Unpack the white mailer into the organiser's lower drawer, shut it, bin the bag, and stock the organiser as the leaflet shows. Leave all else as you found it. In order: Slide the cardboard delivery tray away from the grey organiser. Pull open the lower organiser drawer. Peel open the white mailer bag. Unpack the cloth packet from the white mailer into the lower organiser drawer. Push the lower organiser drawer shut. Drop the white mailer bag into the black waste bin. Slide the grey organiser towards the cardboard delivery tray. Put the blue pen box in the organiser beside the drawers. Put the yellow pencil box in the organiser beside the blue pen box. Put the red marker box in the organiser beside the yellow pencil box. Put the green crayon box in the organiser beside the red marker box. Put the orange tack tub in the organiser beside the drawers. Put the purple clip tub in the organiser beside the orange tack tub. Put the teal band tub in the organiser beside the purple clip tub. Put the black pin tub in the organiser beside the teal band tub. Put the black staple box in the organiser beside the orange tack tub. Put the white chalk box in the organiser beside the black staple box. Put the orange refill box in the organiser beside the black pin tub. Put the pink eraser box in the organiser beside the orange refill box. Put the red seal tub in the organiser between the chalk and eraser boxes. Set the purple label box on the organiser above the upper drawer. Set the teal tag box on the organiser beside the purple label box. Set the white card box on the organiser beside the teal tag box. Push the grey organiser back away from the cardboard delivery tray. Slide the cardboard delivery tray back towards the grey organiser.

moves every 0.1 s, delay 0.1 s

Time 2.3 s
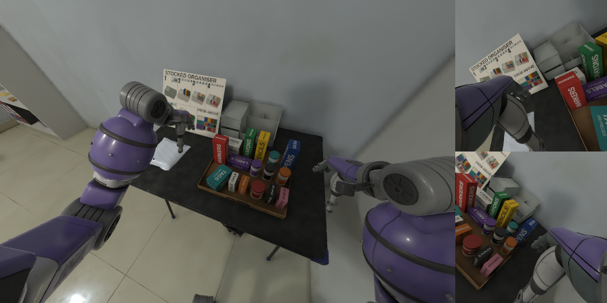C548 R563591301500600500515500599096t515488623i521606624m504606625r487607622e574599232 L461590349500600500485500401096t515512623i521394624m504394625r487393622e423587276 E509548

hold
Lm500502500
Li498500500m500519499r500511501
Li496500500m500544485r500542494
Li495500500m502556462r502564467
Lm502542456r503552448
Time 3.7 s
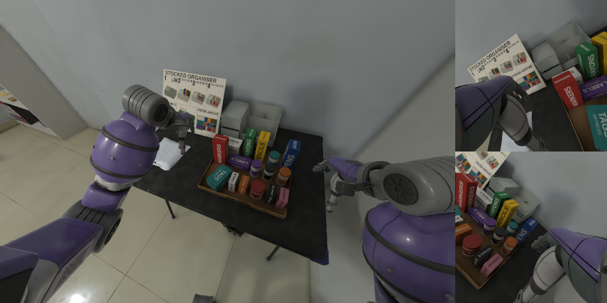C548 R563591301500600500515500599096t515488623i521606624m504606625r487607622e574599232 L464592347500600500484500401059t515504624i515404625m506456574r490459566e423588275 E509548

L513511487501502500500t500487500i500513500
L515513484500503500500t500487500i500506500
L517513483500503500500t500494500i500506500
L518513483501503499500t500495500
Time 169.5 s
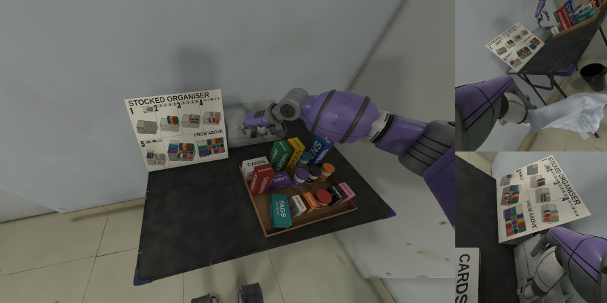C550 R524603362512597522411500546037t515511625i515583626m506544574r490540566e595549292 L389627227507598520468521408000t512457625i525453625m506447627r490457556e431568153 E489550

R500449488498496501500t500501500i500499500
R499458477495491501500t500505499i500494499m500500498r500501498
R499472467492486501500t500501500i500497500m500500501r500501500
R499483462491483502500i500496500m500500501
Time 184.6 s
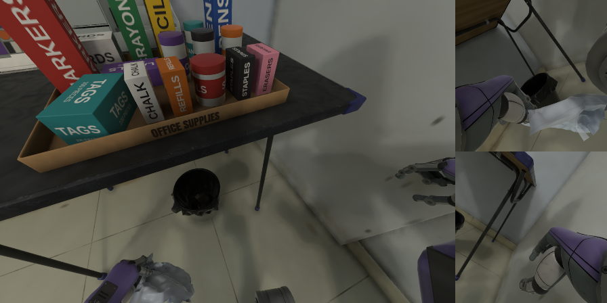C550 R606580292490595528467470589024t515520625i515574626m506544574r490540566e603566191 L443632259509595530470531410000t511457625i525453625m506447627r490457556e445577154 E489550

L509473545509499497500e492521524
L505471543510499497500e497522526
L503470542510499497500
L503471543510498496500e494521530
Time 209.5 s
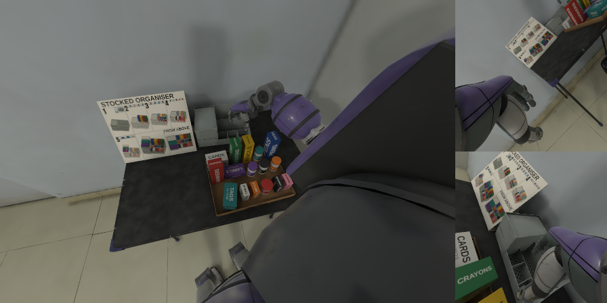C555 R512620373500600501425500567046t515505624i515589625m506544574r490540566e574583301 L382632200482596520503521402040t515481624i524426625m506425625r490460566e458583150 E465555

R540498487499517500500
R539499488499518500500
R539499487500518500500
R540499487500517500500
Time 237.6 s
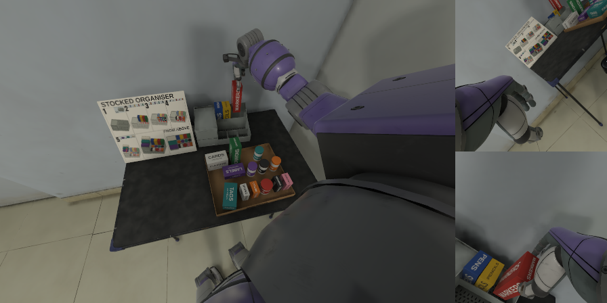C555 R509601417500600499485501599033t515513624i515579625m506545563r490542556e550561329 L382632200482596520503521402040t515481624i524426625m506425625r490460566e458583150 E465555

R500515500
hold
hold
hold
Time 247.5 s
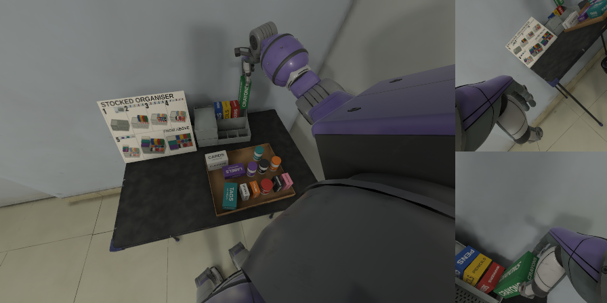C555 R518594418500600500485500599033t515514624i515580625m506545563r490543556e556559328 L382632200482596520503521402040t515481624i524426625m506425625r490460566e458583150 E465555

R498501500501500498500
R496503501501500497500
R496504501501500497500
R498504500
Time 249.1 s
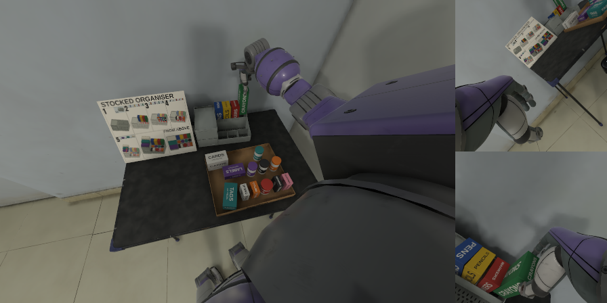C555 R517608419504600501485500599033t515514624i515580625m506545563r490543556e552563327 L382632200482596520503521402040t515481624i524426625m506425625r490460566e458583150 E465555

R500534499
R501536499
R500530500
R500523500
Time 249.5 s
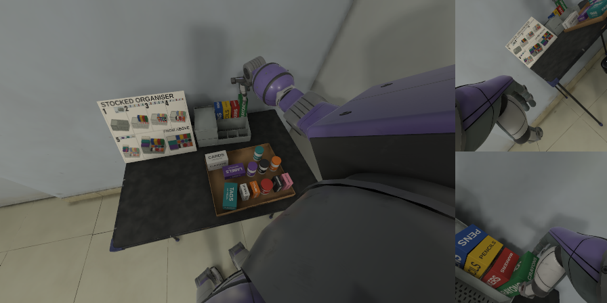C555 R517622418504600500485500599033t515514624i515580625m506545563r490543556e548567326 L382632200482596520503521402040t515481624i524426625m506425625r490460566e458583150 E465555

R500515500t500507500i501493500
R501507500t500502500i500498500
Rt500499500i500501500
Rt500499500i500501500
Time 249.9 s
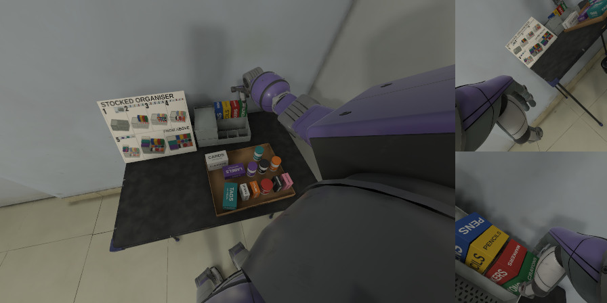C555 R517628419504600501485500599035t515513624i515581625m506545563r490543556e547568325 L382632200482596520503521402040t515481624i524426625m506425625r490460566e458583150 E465555

Rt500498500i500502500
Rt500498500i500502500
Rt500497500i500502500
hold
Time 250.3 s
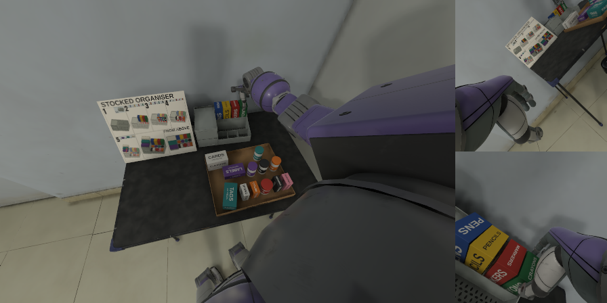C555 R517628419504600501485500599038t515511624i515584625m506545563r490543556e547568325 L382632200482596520503521402040t515481624i524426625m506425625r490460566e458583150 E465555

hold
hold
R501488497t501502500i500497500m500499512r500497511
R503477492t500505500i500496500m500499511r500497510
R510477478t501509500i501492500m500500506r500499506e540502489
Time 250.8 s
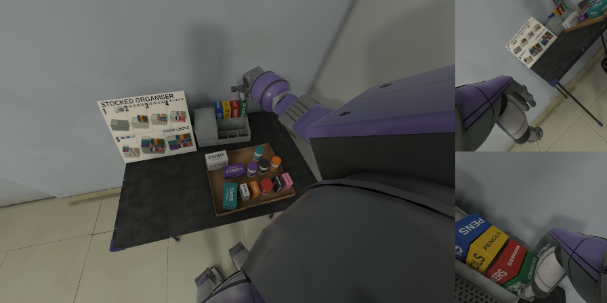C555 R517624418504600501485500599038t515510624i515583625m506543569r490541561e551568324 L382632200482596520503521402040t515481624i524426625m506425625r490460566e458583150 E465555

R517485463t501510499i501492499m500500497r500500497
R521493454t500498500i500502500m500500502r500500501
R522499451499500501500m500500503
R523506450
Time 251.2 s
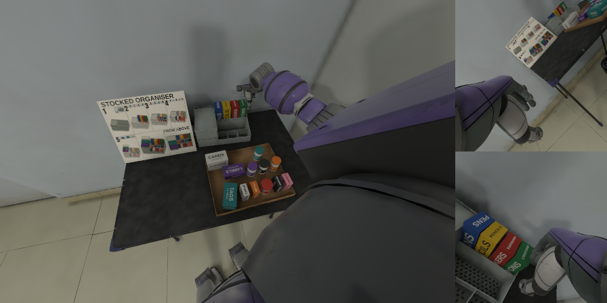C555 R524619405504600502485499599026t516518624i516576625m506543570r490540562e568569318 L382632200482596520503521402040t515481624i524426625m506425625r490460566e458583150 E465555

R522511451
R522514452499500501500
R522515451
R521515452499500501500
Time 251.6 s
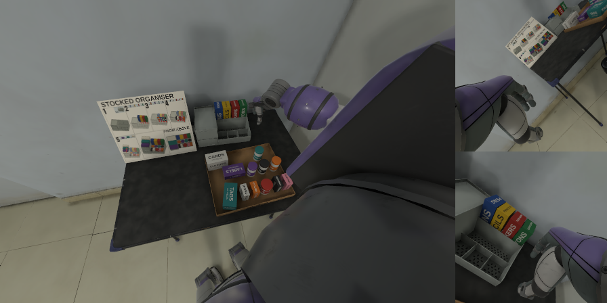C555 R533623383503600501486499599036t515512624i515582625m506544574r490540566e589565305 L382632200482596520503521402040t515481624i524426625m506425625r490460566e458583150 E465555

R521515452
R522515453499500501500
R522515452499500501500
R522515452499500501500
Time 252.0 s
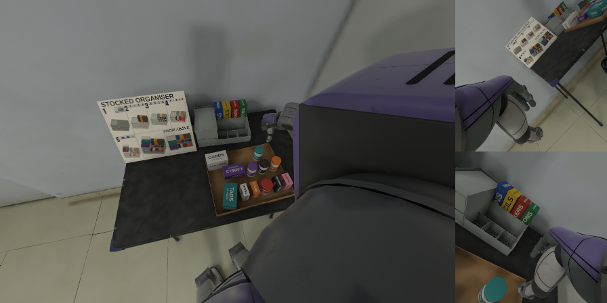C555 R544629360501600501485499599036t515512624i515582625m506544574r490540566e604557288 L382632200482596520503521402040t515481624i524426625m506425625r490460566e458583150 E465555

R521514455
R518512462
R513508474
R506505487
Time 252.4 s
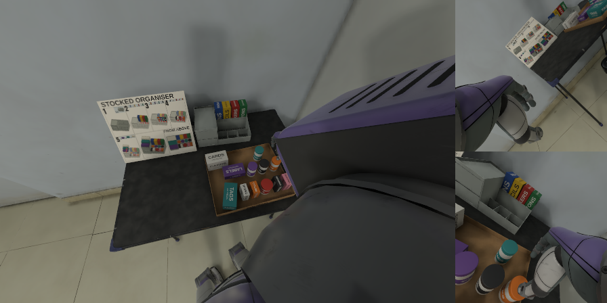C555 R552635343500600501485499599036t515512624i515582625m506544574r490540566e609558271 L382632200482596520503521402040t515481624i524426625m506425625r490460566e458583150 E465555

R502502496
hold
hold
R500511501
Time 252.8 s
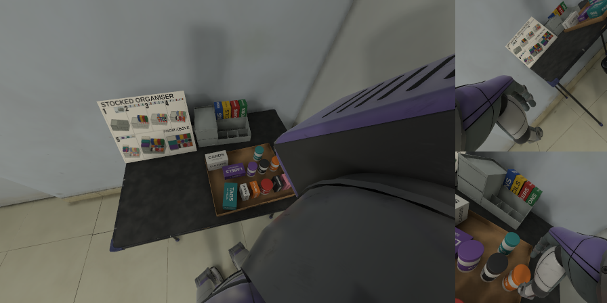C555 R553635341501600500486500599036t515512624i515582625m506544574r490540566e609558270 L382632200482596520503521402040t515481624i524426625m506425625r490460566e458583150 E465555

R501521501499500501500
R501522500
R500519500e495510500
R500511500e497505502
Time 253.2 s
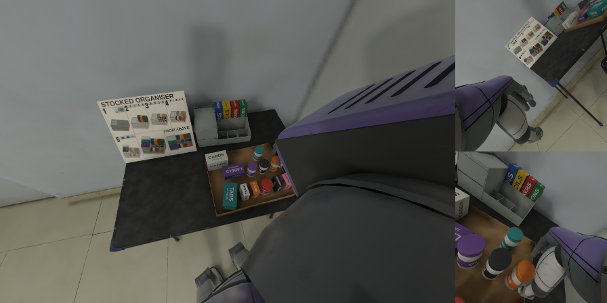C555 R553643341500600499486501599036t515512624i515582625m506544574r490540566e607563270 L382632200482596520503521402040t515481624i524426625m506425625r490460566e458583150 E465555

hold
hold
R500500500t500504500i500497500
Rt500506500i500495500
Rt500506500
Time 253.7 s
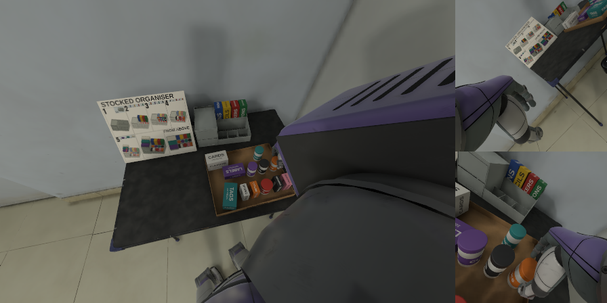C555 R553645341500600500486500599035t515512624i515582625m506544574r490540566e606563271 L382632200482596520503521402040t515481624i524426625m506425625r490460566e458583150 E465555

Rt500504500i500495500
Rt500504500i500495500
Ri500495500
Rt500504500i500495500
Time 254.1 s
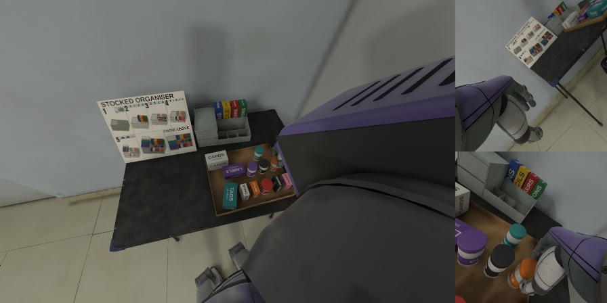C555 R553645341500600500486500599025t515519624i515575626m506544574r490540566e606563271 L382632200482596520503521402040t515481624i524426625m506425625r490460566e458583150 E465555

Rt500501500i500499500
Rt500504499i500496499
Rt501508498i501491498m500500497r500500497
hold
Rt501509499i501491499m500500497r500500497
Rm500500497r500500497
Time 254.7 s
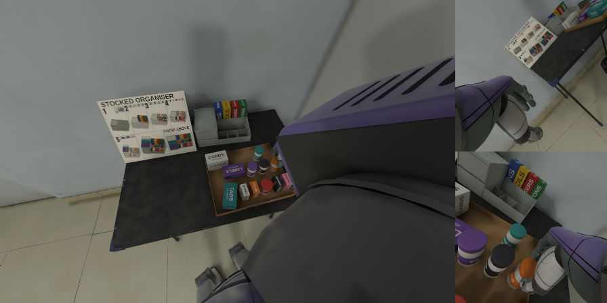C555 R553645341500600499486500599022t515521624i515572625m506544571r490540563e606563271 L382632200482596520503521402040t515481624i524426625m506425625r490460566e458583150 E465555

Rm500500497
Rm500500497r500500497
R500498500
R500484500m500500497r500501497
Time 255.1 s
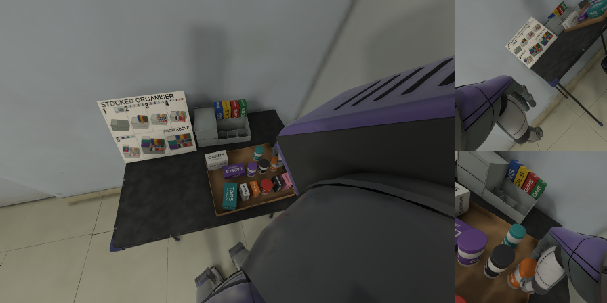C555 R553645341500600499486500599022t515521624i515572626m506544568r490540560e606563271 L382632200482596520503521402040t515481624i524426625m506425625r490460566e458583150 E465555

R500468500
R499456500
R496451503m500500497r500501498e510478499
R486456512502500500500e502492508
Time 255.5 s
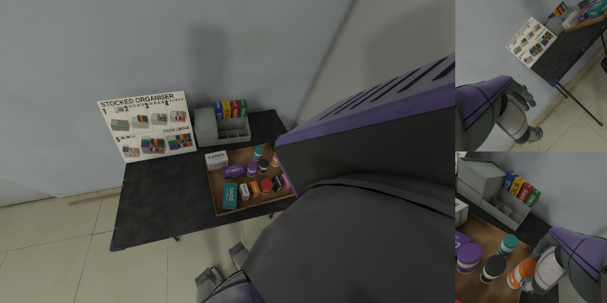C555 R553630341500600500486500599022t515521624i515572626m506544565r490541557e610556271 L382632200482596520503521402040t515481624i524426625m506425625r490460566e458583150 E465555

R474469522503500500500e494503525
R465486530503500500500t500508498m500501499r500501499
R461501534503500501500
R460506535505500501500
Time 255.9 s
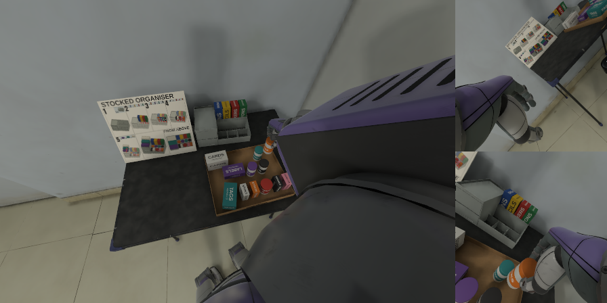C555 R539620353499600504486496599022t515521624i515572626m506545563r490543555e605556287 L382633200482596520503521402040t515481624i524426625m506425625r490460566e458583150 E465555

R462506534505500500500
R461506534505500501500
R459507534504500501500
R457508535504500501500
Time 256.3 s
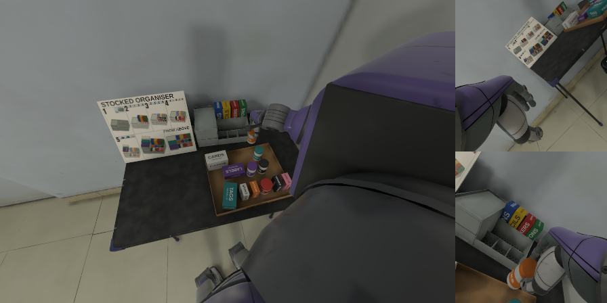C555 R522623369499599511486489598023t515521624i515572626m506545563r490543555e590570299 L382632200482596520503521402040t515481624i524426625m506425625r490460566e458583150 E465555

R458507535505499501500
R457508535505499501500
R458508534505500501500
R458508533505500502500
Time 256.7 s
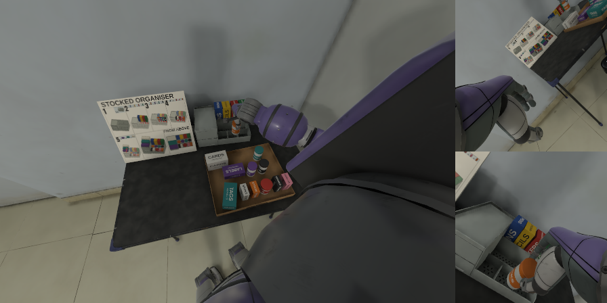C555 R504626384498599517486483598023t515521624i515572626m506545563r490543555e569581306 L382632200482596520503521402040t515481624i524426625m506425625r490460566e458583150 E465555

R459510532505499501500
R469513525
R480516515502500501500
R490512506
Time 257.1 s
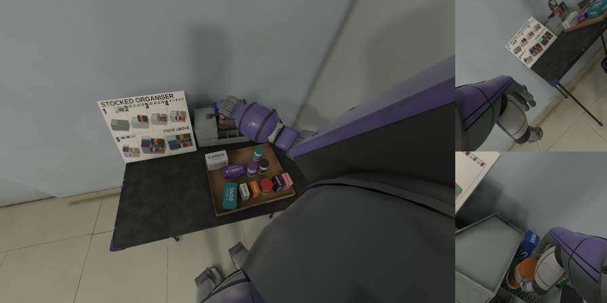C555 R490631395497598521486479597023t515521624i515572626m506545563r490543555e552584311 L382632200482596520503521402040t515481624i524426625m506425625r490460566e458583150 E465555

hold
hold
hold
hold
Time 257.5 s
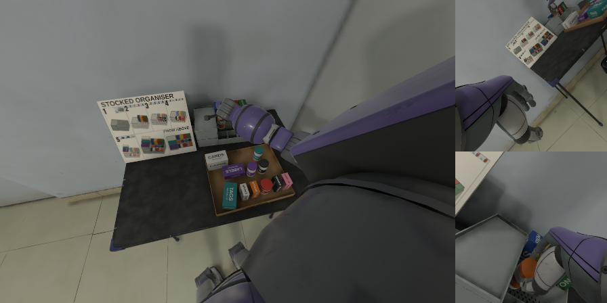C555 R489632396497598522486478597023t515521624i515572626m506545563r490543555e551585311 L382632200482596520503521402040t515481624i524426625m506425625r490460566e458583150 E465555

hold
R499510501501500500500
R498520501502500500500e494504498
R496524501
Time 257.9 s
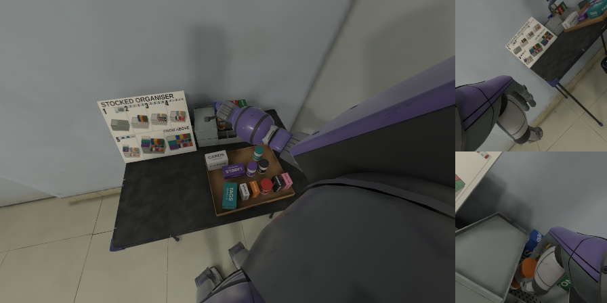C555 R489635396497597522486477596023t515521624i515572626m506545563r490543555e550585310 L382632200482596520503521402040t515481624i524426625m506425625r490460566e458583150 E465555

R495522502
R496517502
R499512500t501506500i501494499
R500506500t500502500i500498500
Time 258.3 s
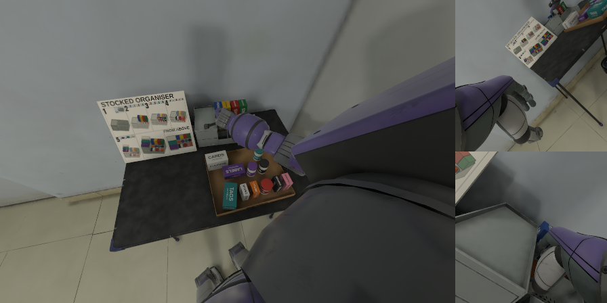C555 R488644396497597523486477596023t515521624i515572626m506545563r490543555e546587309 L382632200482596520503521402040t515481624i524426625m506425625r490460566e458583150 E465555

Rt500499500i500501500
hold
Rt500498500i500502500
hold
hold
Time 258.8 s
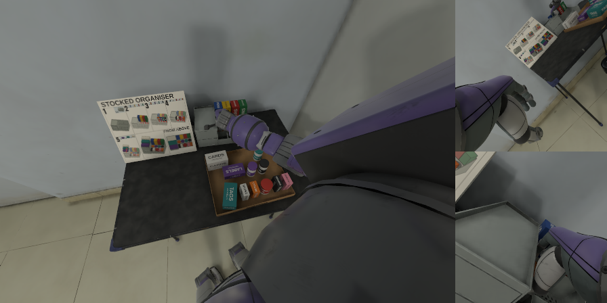C555 R488645396497597523486476596026t515519624i515574626m506545563r490543555e545587309 L382632200482596520503521402040t515481624i524426625m506425625r490460566e458583150 E465555

Rt500500499
hold
hold
hold
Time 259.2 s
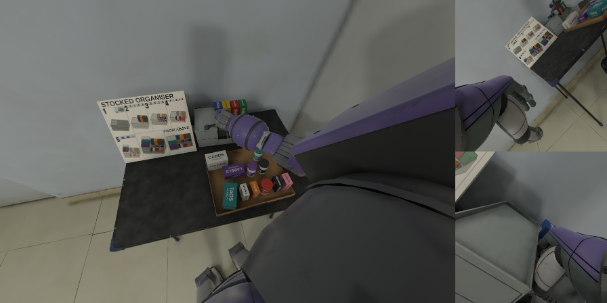C555 R488645396497597523486476596026t515518623i515575626m506545563r490543555e545587309 L382632200482596520503521402040t515481624i524426625m506425625r490460566e458583150 E465555

R501488498t500500501
R503477494t500498501i500502500
R510480482498500500500t500494501i500507500m500499505r500498504
R518490469496500500500m500498507r500497506
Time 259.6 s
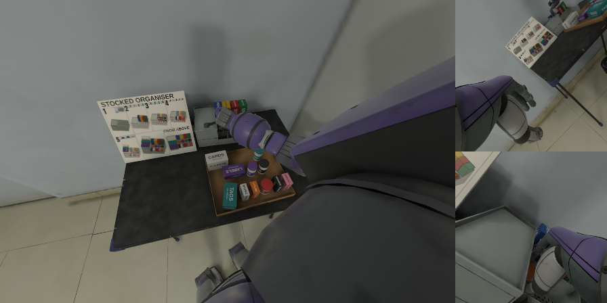C555 R489639394496597523486476596028t515517624i515576626m506545563r490543555e551587308 L382632200482596520503521402040t515481624i524426625m506425625r490460566e458583150 E465555

R524496461496500499500m500499509r500498508e541500485
R527498457495500499500t500498500m500500506
R528499454494500499500m500501504r500500504
R528498455495500499500m500500502r500500503
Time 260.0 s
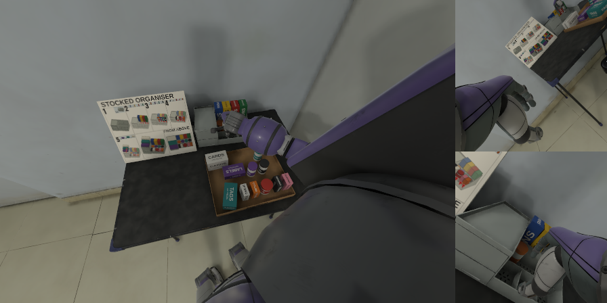C555 R498637379497598518486482597035t515513624i515582626m506543572r490540563e564586302 L382632200482596520503521402040t515481624i524426625m506425625r490460566e458583150 E465555

R528500456495500499500m500500502
R528500455494500499500
R528500454494500499500e536482483
R527500456495500499500
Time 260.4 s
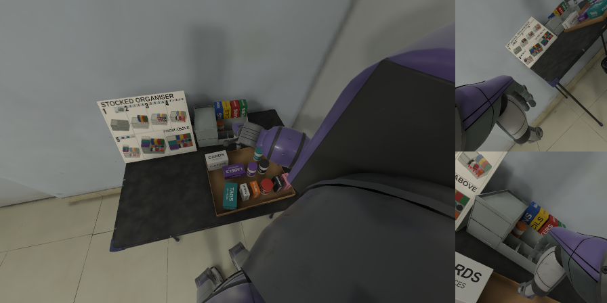C555 R511636357498600510486490598035t515512624i515582626m506543574r490540566e584581292 L382632200482596520503521402040t515481624i524426625m506425625r490460566e458583150 E465555

R528500456495500499500
R526499458495500499500
R521499466495500499500
R515500476
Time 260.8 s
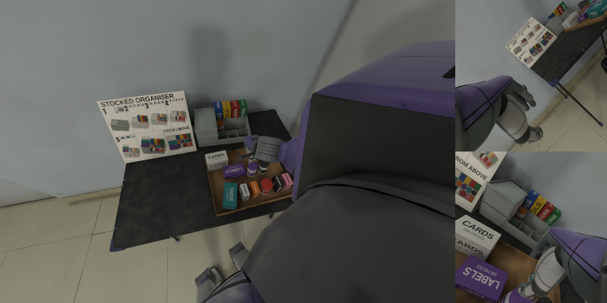C555 R522636340500600504485496599035t515512624i515582626m506543574r490540566e595574286 L382632200482596520503521402040t515481624i524426625m506425625r490460566e458583150 E465555

R507501488498500500500e508490498
R502500496
hold
hold
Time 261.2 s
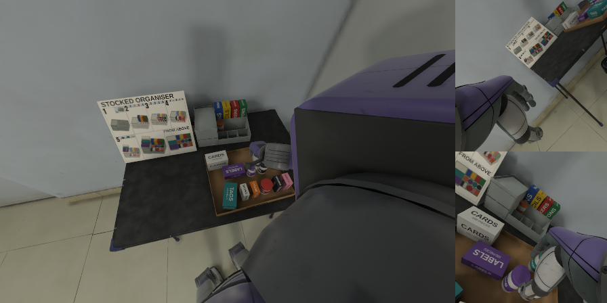C555 R526636334500600501485499599035t515512624i515582626m506543574r490540566e599569284 L382632200482596520503521402040t515481624i524426625m506425625r490460566e458583150 E465555

R501511500
R501520499499500499500
R500521499
R499518500
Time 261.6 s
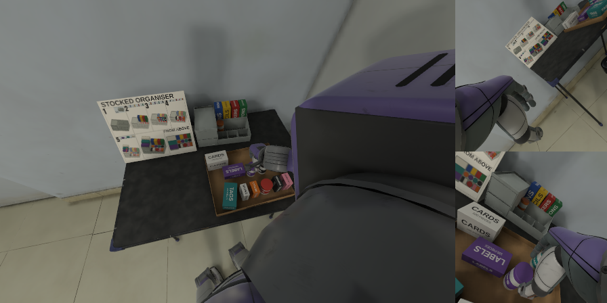C555 R526641334501600500485501599035t515512624i515582626m506543574r490540566e597572282 L382632200482596520503521402040t515481624i524426625m506425625r490460566e458583150 E465555

R500512500
hold
hold
Rt500503500i500498500
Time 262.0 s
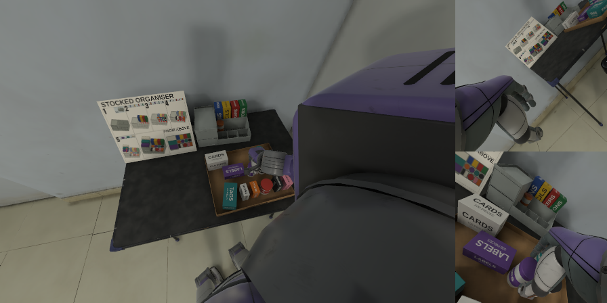C555 R526645334501600500485500599035t515512624i515582626m506543574r490540566e596574281 L382632200482596520503521402040t515481624i524426625m506425625r490460566e458583150 E465555

Rt500505500i500496500
hold
Rt500504500i500495500
Rt500504500i500494500
Rt500504500i500494500
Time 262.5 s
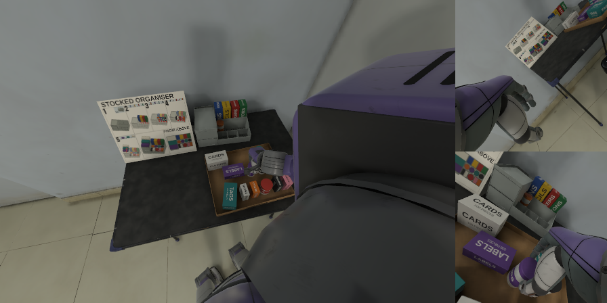C555 R526645334501600500485500599028t515517624i515577626m506543574r490540566e596574281 L382632200482596520503521402040t515481624i524426625m506425625r490460566e458583150 E465555

Rt500504500i500493500
Rt500504500i500498500
Rt500502500i500495499
Rt501507499i501491498m500500497r500500498
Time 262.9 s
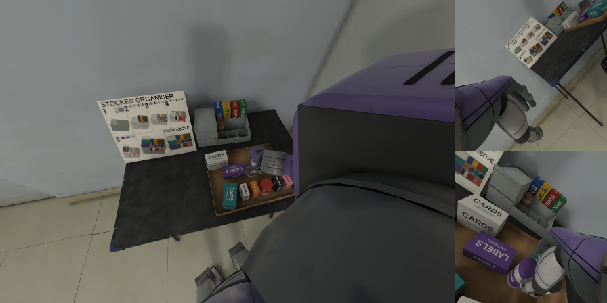C555 R526645334501600500485500599023t515519625i515573626m506543574r490540566e596574281 L382632200482596520503521402040t515481624i524426625m506425625r490460566e458583150 E465555

Rt501508498i501489497r500500497
Rt501510498m500500497
Ri501490498m500500497r500500497
Ri501491499m500500497r500500497
